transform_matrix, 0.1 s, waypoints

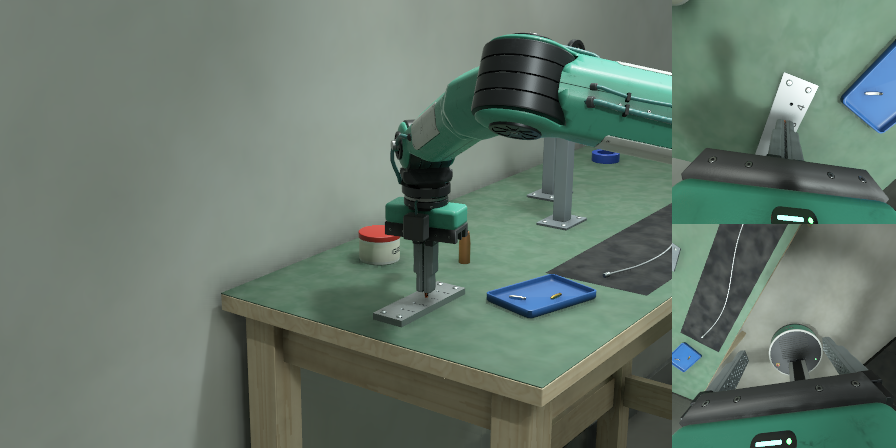R 578 24 311, 0 0 -100, 0 -100 0, 110. L 466 680 32, -1 -1 -100, -57 -82 1, 1. Camera -1054 969 599, 95 -10 -29, -11 -99 -1
right matrix: 1.000 0.000 -0.003 0.578 0.000 -1.000 -0.002 0.024 -0.003 0.002 -1.000 0.311; gripper: 0.110
left matrix: 0.822 -0.570 -0.011 0.466 -0.570 -0.822 -0.005 0.680 -0.006 0.011 -1.000 0.032; gripper: 0.001

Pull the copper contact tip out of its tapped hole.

right matrix: 1.000 0.000 -0.001 0.577 0.000 -1.000 -0.001 0.024 -0.001 0.001 -1.000 0.311
left matrix: 0.976 -0.217 -0.009 0.465 -0.217 -0.976 0.000 0.680 -0.009 0.002 -1.000 0.035; gripper: 0.002
